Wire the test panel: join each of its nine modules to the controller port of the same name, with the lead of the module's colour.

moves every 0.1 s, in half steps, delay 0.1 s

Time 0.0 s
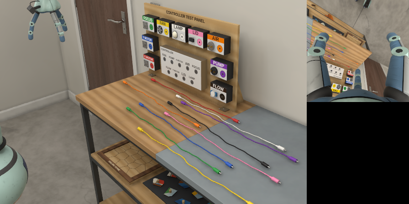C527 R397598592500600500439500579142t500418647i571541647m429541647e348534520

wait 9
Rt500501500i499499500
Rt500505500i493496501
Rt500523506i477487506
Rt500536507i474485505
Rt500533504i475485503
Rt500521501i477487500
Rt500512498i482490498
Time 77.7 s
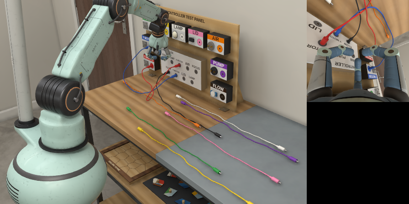C527 R499660675498593536420477556022t500481633i516510632m484509633e457572583

R570538409470486495500
R567550414470486497500
R563564419471486497500
R556570427475488499500
R541564448482492498500
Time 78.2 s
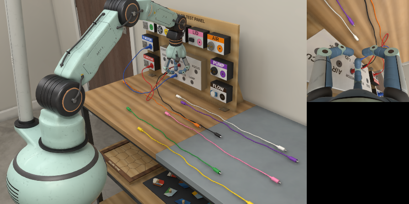C527 R518672649499600510413494548022t500481633i516510632m484509633e467579581

R524550470488496498500
R510528487494498498500
hold
hold
hold
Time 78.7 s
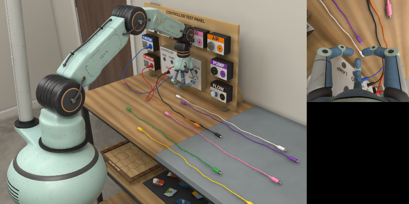C527 R524683641499600500411499545022t500481633i516510632m484509633e471585582

R501522496
R505546489
R509570484500502500500
R508582482
R506578487
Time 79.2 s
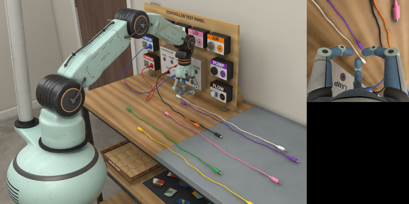C527 R525695638499600500411500545022t500481633i516510632m484509633e473589582

R503558497501500498500
R500540500
R498528499
R500516500
hold
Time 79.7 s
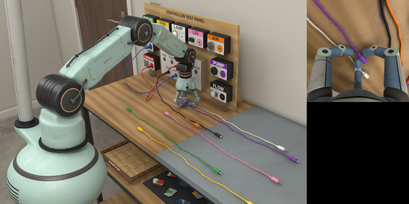C527 R526707637500600500411500545022t500481632i516510632m484509633e476597584

R500504500
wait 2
Rt500504500i496497500m504498500
hold
Rt500504500m504498500
Rt500504500i501500500m499500500
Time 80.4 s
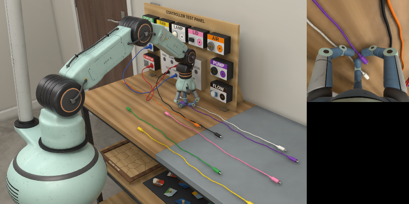C527 R526708637500600500411500545017t500484632i514508632m486508632e476597584

hold
Rt500504500m499501500
Rt500504501
hold
Rt500504501
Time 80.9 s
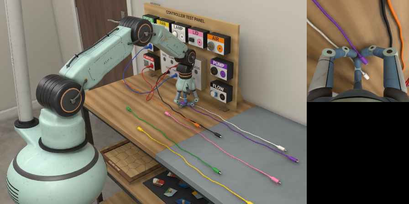C527 R526708637500600500411500545013t500490632i514508632m486508632e476597584

Rt500504501
Rt500504501
Rt500504501
Rt500505501i500501501
Rt500500499
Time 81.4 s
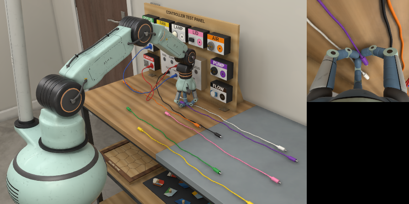C527 R526708637500600500411500545009t500496632i515508632m485509632e476597584

Rt500506495i489494494m510494494
Rt500513489i481488485m519489485
Rt500517485i476486479m523487479
Rt500513489i482488485m516491487
Rt500510493i487492490m513491490
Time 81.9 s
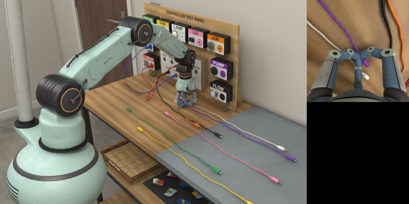C527 R526708637500600500411500545000t500501629i508506629m491506629e476597584

hold
Rt500507496i491494494m510493494
Ri492495495m508494495
Rm509494494
Rt500508494i489494492m510493492
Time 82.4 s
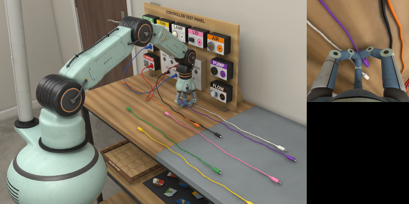C527 R526708637500600500411500545000t500500631i509506630m491506630e476597584

Rt500510492i487492490m513491490
R501502498t500512490i485491487m515490487
hold
Rt500513489i484490486m516490486
Rt500512491i485491488m515490488
hold
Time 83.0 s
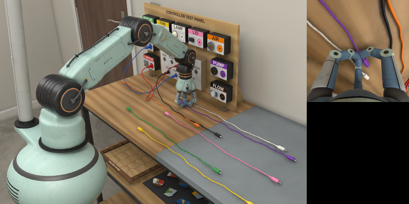C527 R526708637500600500411500545000t500501631i509506631m492506630e476597584

R500498500t500513489i484490486m516489486
R500486500t500514487i482489483m518488483
R497466501500502500500t500514488i482489484m518488484
R491440510502514501500t500511492i486491489m513491489
R481418519506528502500t500508495i490494493m509493493
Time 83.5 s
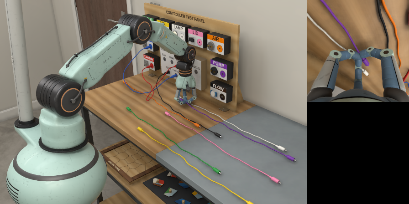C527 R526704637500600500411500546000t500501631i509506631m492506631e475595584

R468408528507542504500
R461408538509554505500t500508494
R455410545511562505500i489493492m510493492
R452414546513566504500t500510492i487492490m513491490
R450422547514568502500t500512490i485491487m515490487
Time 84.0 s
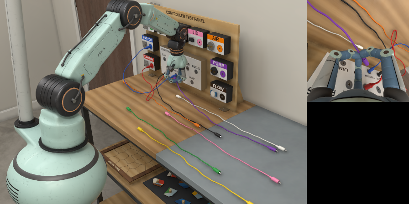C527 R517681646499600508438493578000t500501632i509506631m491506631e467580581

R447434550512570502500t500513488i483489485m517489485
R445454554513570500500t500515486i481488482m519488482
R445476554511570497500t500516485i479487480m521487480
R446502552512568495500t500517484i478487478m521486478
R450522553511566493500
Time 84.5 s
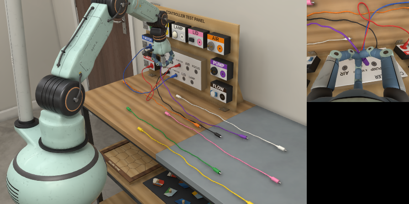C527 R502666662511598518504481598000t500501631i509506631m492506631e456569581

R463540551509558492500
R481548548508548494500
R503538537505530497500t500515486i480487481m520487481
R519520527503512499500t500514488i482488484m518488484
R517508514t500511491i486491488m514490488
